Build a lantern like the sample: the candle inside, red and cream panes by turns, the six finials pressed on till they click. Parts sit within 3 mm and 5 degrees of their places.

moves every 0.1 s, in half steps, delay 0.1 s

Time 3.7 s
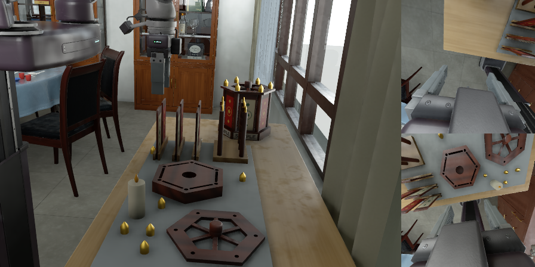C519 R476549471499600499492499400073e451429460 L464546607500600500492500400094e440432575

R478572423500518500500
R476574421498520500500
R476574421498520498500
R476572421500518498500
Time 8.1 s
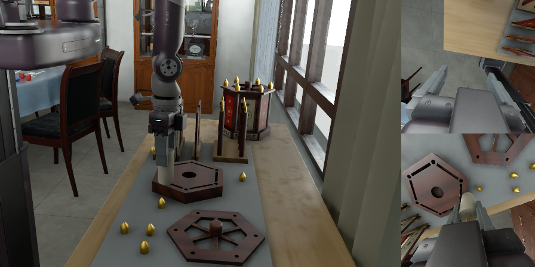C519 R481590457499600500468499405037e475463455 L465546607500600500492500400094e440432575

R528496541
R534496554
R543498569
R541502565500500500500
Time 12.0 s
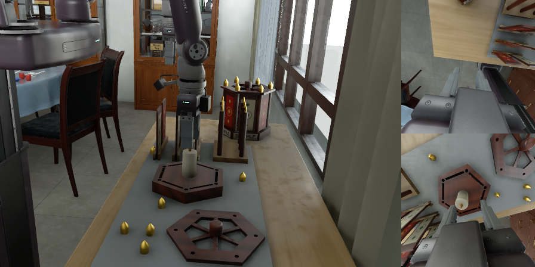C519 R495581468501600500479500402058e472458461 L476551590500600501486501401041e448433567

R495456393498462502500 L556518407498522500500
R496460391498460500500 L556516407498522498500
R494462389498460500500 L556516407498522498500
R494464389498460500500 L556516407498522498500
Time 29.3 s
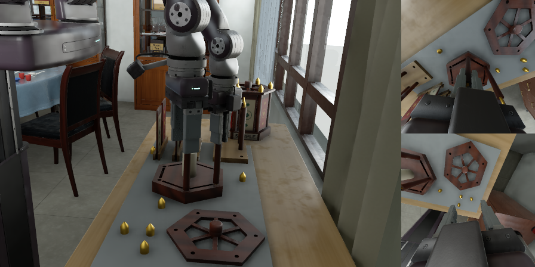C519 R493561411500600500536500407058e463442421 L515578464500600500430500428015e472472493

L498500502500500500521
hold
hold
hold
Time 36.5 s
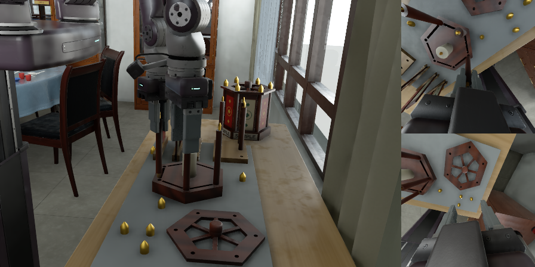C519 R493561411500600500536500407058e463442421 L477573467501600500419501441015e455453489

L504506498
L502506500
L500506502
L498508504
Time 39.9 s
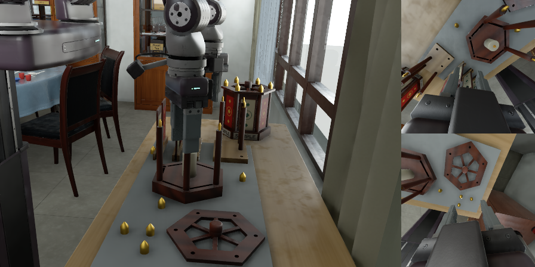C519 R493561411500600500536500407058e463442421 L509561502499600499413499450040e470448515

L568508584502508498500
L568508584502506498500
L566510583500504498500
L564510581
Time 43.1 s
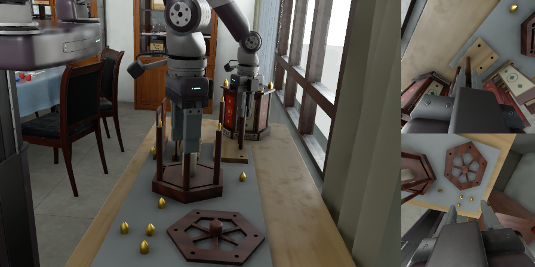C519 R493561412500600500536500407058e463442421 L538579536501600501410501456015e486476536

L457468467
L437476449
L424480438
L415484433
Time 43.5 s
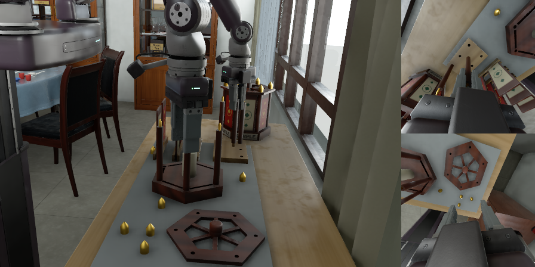C519 R493561412500600500536500407058e463442421 L529574529502600500410502456015e482465532

L413488430
L413492430
L415494431
L415496433
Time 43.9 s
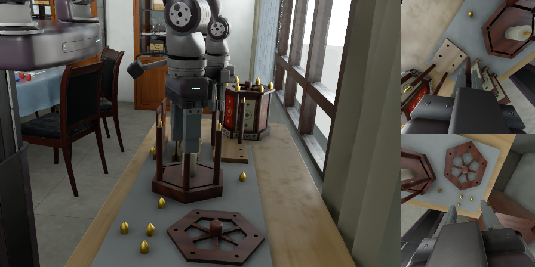C519 R493561411500600500536500407058e463442421 L512572515502600500410502456015e475456523

L415496431
L415496431
L415496433
L418498435
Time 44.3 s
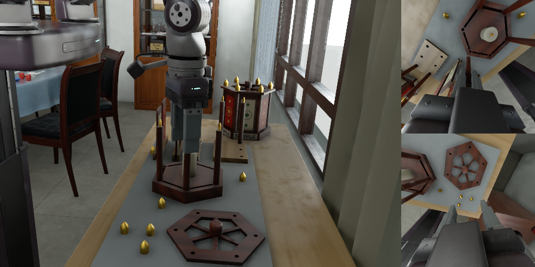C519 R493561411500600500536500407058e463442421 L495571500502600500410502456015e468451513

L424500440
L439506453
L457508467500500500500
L478508484
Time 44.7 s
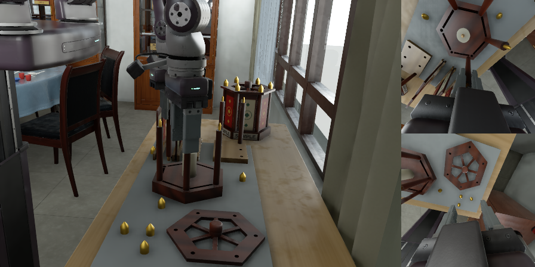C519 R493561411500600500536500407058e463442421 L481572489501600500410501456015e460449503

L490508495
hold
hold
hold
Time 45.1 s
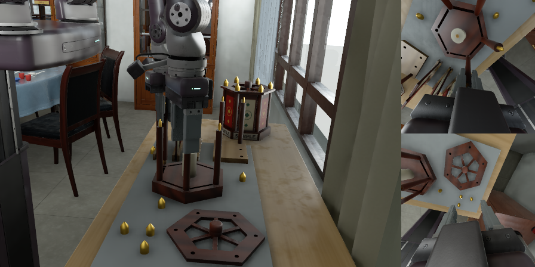C519 R493562411500600500536500407058e463442421 L479573487501600500410501456015e459450500

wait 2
L500500502
L500504504500502502500
L500508504
L500508502500500502500
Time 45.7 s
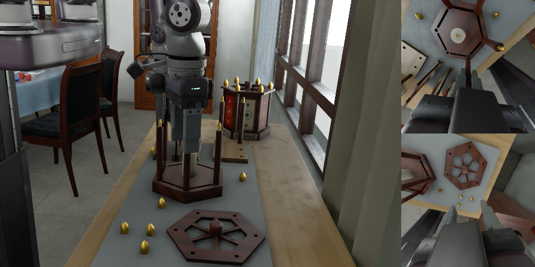C519 R493561411500600500536500407058e463442421 L479574488500600500410500457015e460450500

L500508502
L498508502
L498508502
L498508502
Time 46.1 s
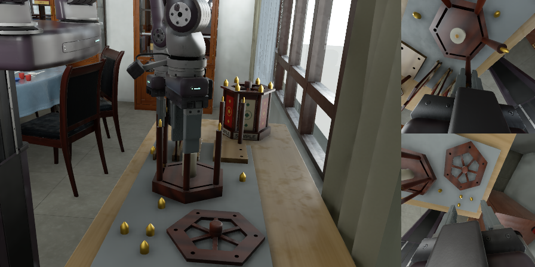C519 R493561411500600500536500407058e463442421 L479576488500600500410500456015e461452500

L498508502
L498508502
L498508502
hold
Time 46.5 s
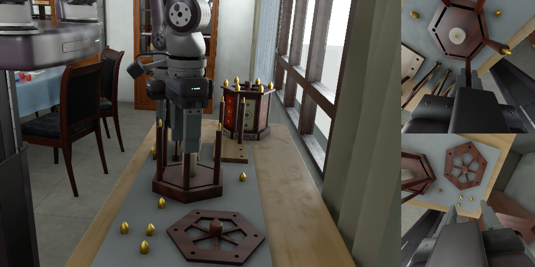C519 R493561411500600500536500407058e463442421 L479578488500600500410500456015e462454500

L498502502500500500521
hold
L498498502
hold
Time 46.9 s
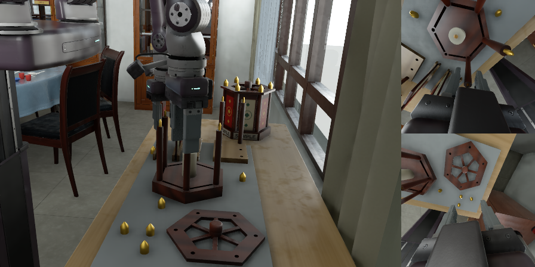C519 R493561411500600500536500407058e463442421 L479579488500600500410500456036e462455499

hold
hold
L498470504
L497442508498500498500
L498426518498502498500
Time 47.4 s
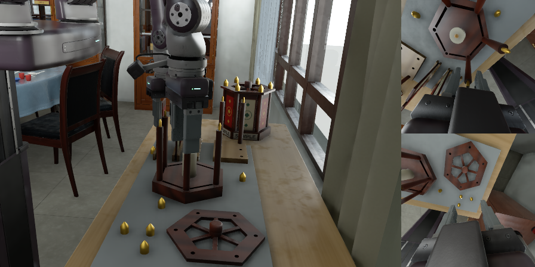C519 R493562411500600500536500407058e463442421 L479575488500600500410500456036e461453500

L503428532500502500504
L518444556500504502500
L538466578500506500500
L553486592500508500500
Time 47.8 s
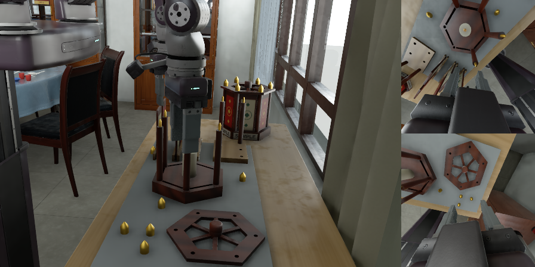C519 R493561411500600500536500407058e463442421 L482562496500600499409500458040e457441508

L560496595502510500500
L562502597502510500500
L562506597502508500500
L562508597502508498500
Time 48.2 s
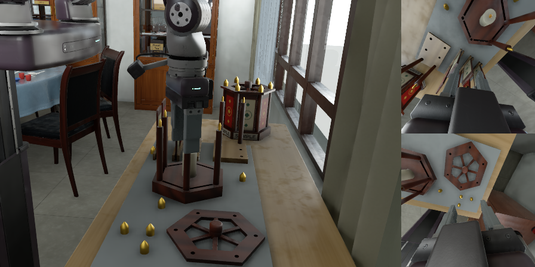C519 R493562411500600500536500407058e463442421 L495562515500600499407499465040e464441521

L564508597502508498500
L564508595500508498500
L564508595500508498500
L562508593502506498500
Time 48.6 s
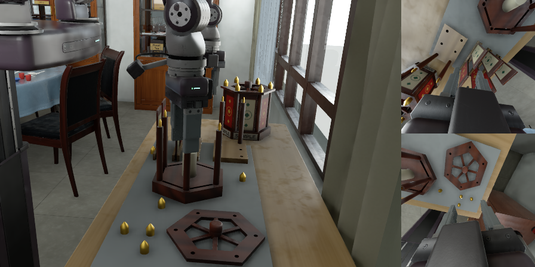C519 R493561411500600500536500407058e463442421 L507563532500600499405499469040e471446534

L559510589
L547510571502502498500
L532510554
L517506530
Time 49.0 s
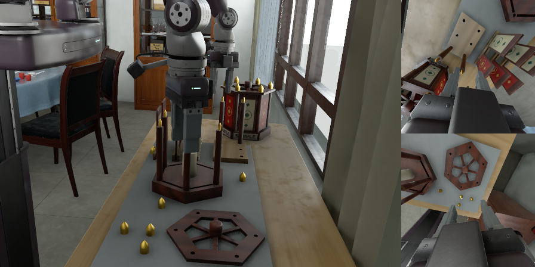C519 R493561412500600500536500407058e463442421 L520566550500600499404499472040e476453544

L505504511
hold
L498500500502500498500
hold
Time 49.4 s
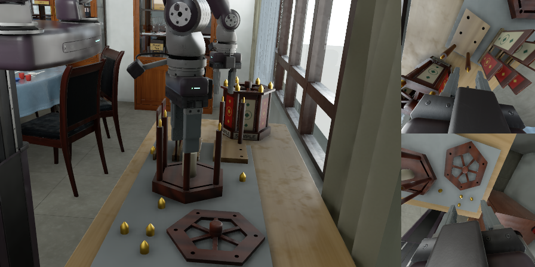C519 R493561412500600500536500407058e463442421 L521567553500600500404500472040e477456546

hold
L498516500
L498536500502500498500
L498554500
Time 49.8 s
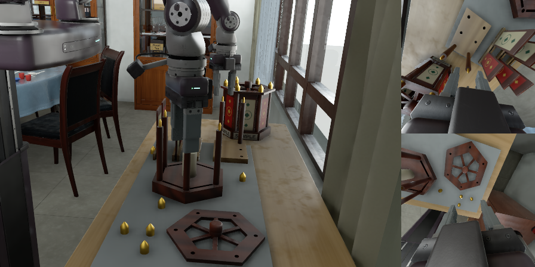C519 R493561412500600500536500407058e463442421 L521569553501600500404501472040e477457546

L500556500
L498550500
L498536500
L496520500
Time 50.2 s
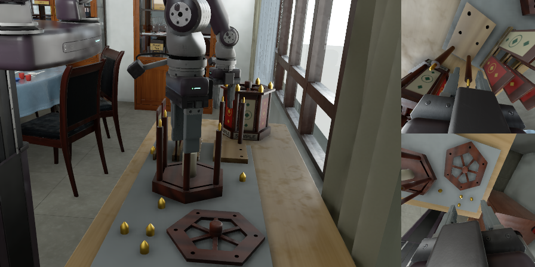C519 R493561412500600500536500407058e463442421 L522580553501600501404501472040e481465546

hold
hold
L498496500500500500467
hold
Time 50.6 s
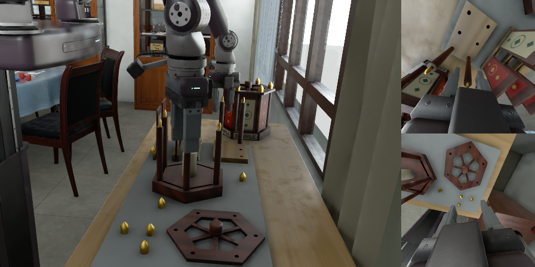C519 R493561412500600500536500407058e463442421 L522582553501600501404501472040e481467546

hold
hold
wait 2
L498478500
L496460496
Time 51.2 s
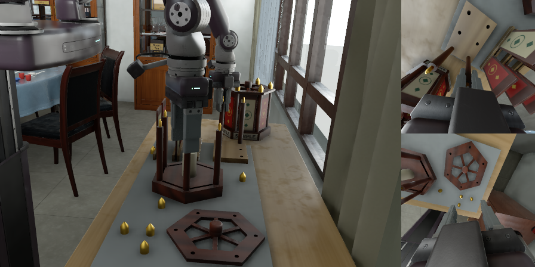C519 R493561412500600500536500407058e463442421 L522582553501600501404501472015e481467546

L497458474
L494470447498500502500
L491478419
L491482400
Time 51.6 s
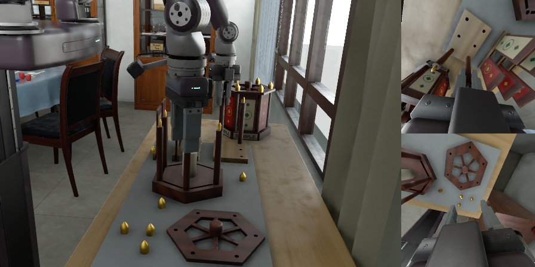C519 R493561412500600500536500407058e463442421 L521575547501600501404501472015e480461542

L492482390
L490484390
L490488390
L489492392
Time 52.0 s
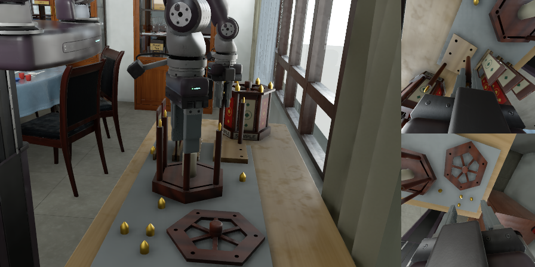C519 R493561411500600500536500407058e463442421 L520572526500600501404501472015e478458529

L489494392
L489496392
L489498394
L490500404498500498500
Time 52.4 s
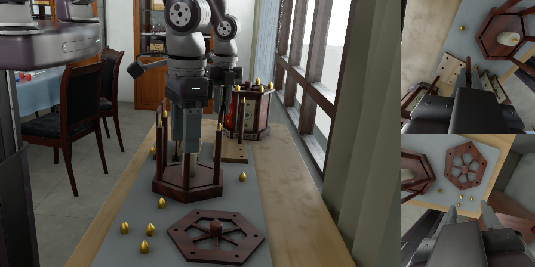C519 R493561411500600500536500407058e463442421 L517570503500600501404500472015e476458515

L492504425
L494508447500500498500
L495510473
L499506494
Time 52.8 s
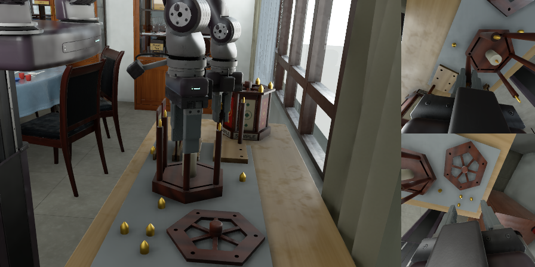C519 R493561411500600500536500407058e463442421 L516572487501600501404501472015e474461505

L498504502
hold
hold
hold
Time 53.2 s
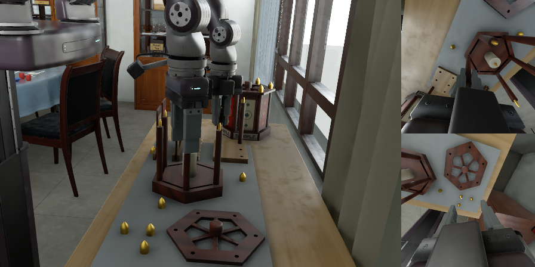C519 R493561411500600500536500407058e463442421 L516573486501600501404502472015e474462504

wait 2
L498502504498500500500
L498506504
L498510504
L498508502
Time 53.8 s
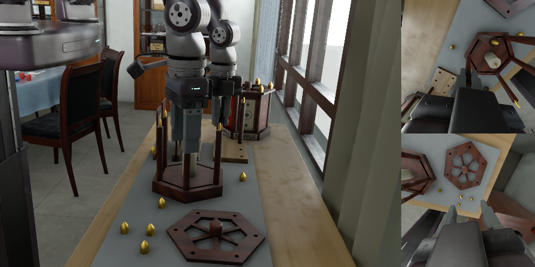C519 R493561411500600500536500407058e463442421 L516574486501600500404501472015e474463505

L498508502
L498508502
L498508502
L498508502
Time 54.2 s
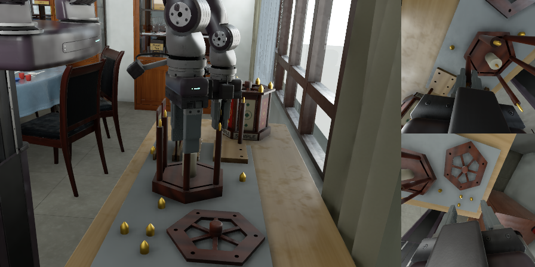C519 R493561411500600500536500407058e463442421 L516576486501600500404501472015e475465504

L498508502
L498506502
L498504502
L498502502500500498521
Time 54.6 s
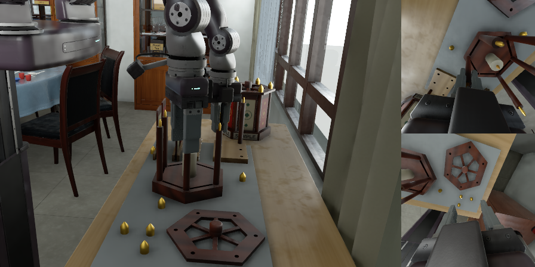C519 R493561411500600500536500407058e463442421 L516578486501600500404501472015e475466504

hold
hold
hold
hold
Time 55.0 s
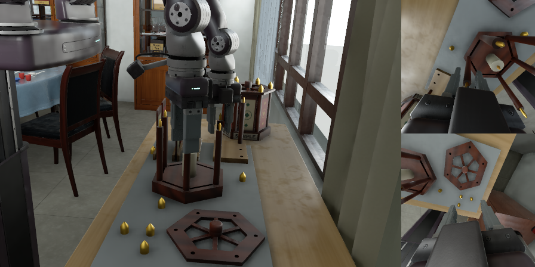C519 R493561411500600500536500407058e463442421 L516578486502600500404502472036e475466504

hold
hold
hold
L498470504498500502500
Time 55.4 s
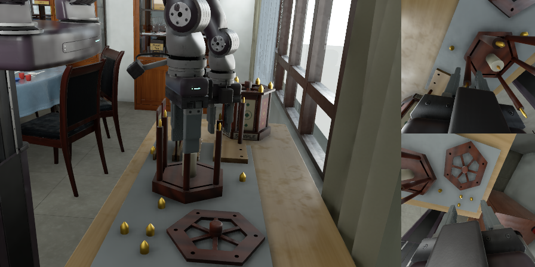C519 R493561411500600500536500407058e463442421 L516578486502600500404502472036e475466504

L497442510498500504500
L497430526500502504500
L499438546500504502504
L512456574500508502500
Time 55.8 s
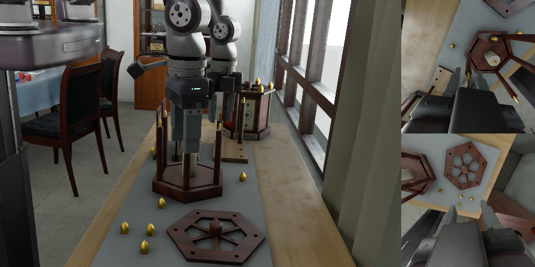C519 R493562411500600500536500407058e463442421 L516569488500600499404500473036e474459507

L524476595500510502500
L535490608500510500500
L540498611500510500500
L542502611502510500500
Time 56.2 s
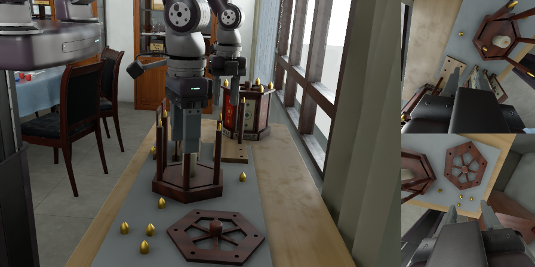C519 R493561411500600500536500407058e463442421 L520563505500600499402500479040e475454518

L543502609502510500500
L543502609502510498500
L539506609500510498500
L539506607
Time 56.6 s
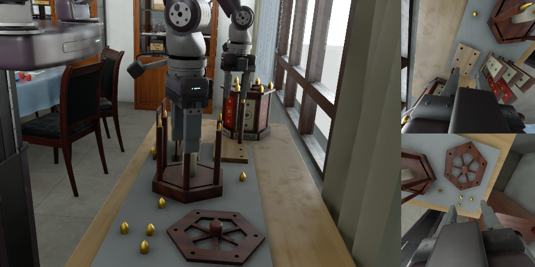C519 R493561411500600500536500407058e463442421 L530564527499600499401499486040e480458531

L535506602502504498500
L529508584
L521508563502502496500
L511506533
